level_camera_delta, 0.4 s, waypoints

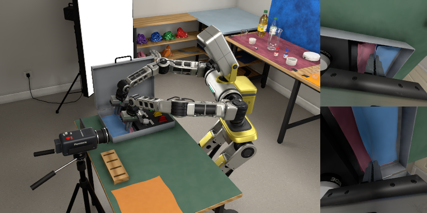R -241 1084 1606, -25 97 7, -88 -20 -44, 3. L -160 1085 1445, -24 97 7, -88 -19 -44, 3. Base. Camera 1130, 2 54 84, 100 -3 0

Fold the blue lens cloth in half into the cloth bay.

R518515509504500492497 L518515509504500492502 B500500500
